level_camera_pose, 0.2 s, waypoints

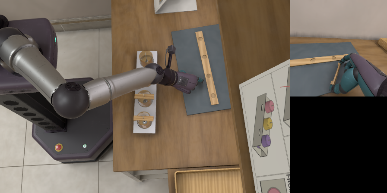R 93 1182 484, 18 89 42, 92 0 -40, 49, tips 15 4 124, 15 90 125, 6 45 63, -10 42 57, -22 41 51. Base. Camera 2010, -8 94 32, 100 8 0
R523796371518589542592500460049t500500500i500500500m500500500r500500500l500500500 B500500500

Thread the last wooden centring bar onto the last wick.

R524794371510597523592500460034t500510500i500491501l500501499
